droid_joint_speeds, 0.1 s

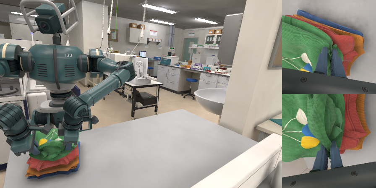R joints 70 19 -78 72 -83 97 -38, 446 -55 892, -43 17 -89, 90 4 -43, 8. L joints 91 20 -111 78 -61 74 139, 448 59 893, -35 -17 -92, 94 -3 -35, 8. Torso joints 413. Base. Camera 1072 112 1292, -89 36 -27, 36 93 6

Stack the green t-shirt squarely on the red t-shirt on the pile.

[-0.04, 0.20, -0.03, 0.48, -0.26, -0.30, 0.22, 0.96, 0.08, 0.12, -0.07, 0.33, -0.24, -0.30, 0.20, 0.95, 0.000, 0.000, 0.000, 0.00]
